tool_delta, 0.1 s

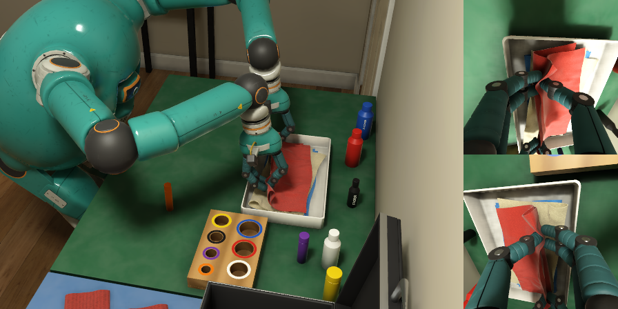R 79 791 911, 19 98 -5, -96 19 20, 0, tips 0 -5 144, 12 8 144, -12 9 144. L 108 795 1074, 17 98 -5, 96 -18 -20, 0, tips 0 6 144, 12 -6 143, -12 -6 143. Base. Camera 847, 0 62 79, 100 0 0

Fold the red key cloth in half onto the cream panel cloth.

R500500500500500500504t500499501i500511502m500511502 L500500500500500500501t500492496i500508496m500509496
